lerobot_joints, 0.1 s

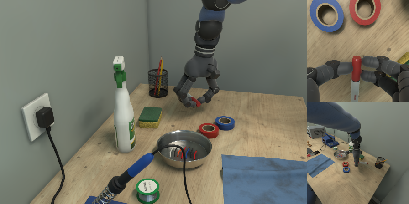R joints 106 17 -120 87 -58 12 77, 878 -13 54, 11 9 -99, 10 99 10, 14, tips 0 -20 158, 15 16 159, -15 16 160. Torso joints 732. Camera 172 499 478, 81 -41 -43, -46 -88 -4
{"j1.pos": 106.1, "j2.pos": 17.2, "j3.pos": -120.4, "j4.pos": 87.5, "j5.pos": -58.0, "j6.pos": 12.0, "j7.pos": 77.3, "grip.pos": 9, "thumb_x.pos": 0.0, "thumb_y.pos": -20.1, "thumb_z.pos": 158.0, "index_x.pos": 15.2, "index_y.pos": 16.3, "index_z.pos": 159.0, "middle_x.pos": -15.2, "middle_y.pos": 16.0, "middle_z.pos": 159.7, "t1.pos": 732.3}

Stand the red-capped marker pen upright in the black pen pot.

{"j1.pos": 104.7, "j2.pos": 24.5, "j3.pos": -114.9, "j4.pos": 89.2, "j5.pos": -52.7, "j6.pos": 9.1, "j7.pos": 88.7, "grip.pos": 0, "thumb_x.pos": 0.0, "thumb_y.pos": -5.8, "thumb_z.pos": 150.4, "index_x.pos": 15.2, "index_y.pos": 5.4, "index_z.pos": 154.0, "middle_x.pos": -15.2, "middle_y.pos": 4.1, "middle_z.pos": 154.1, "t1.pos": 732.9}
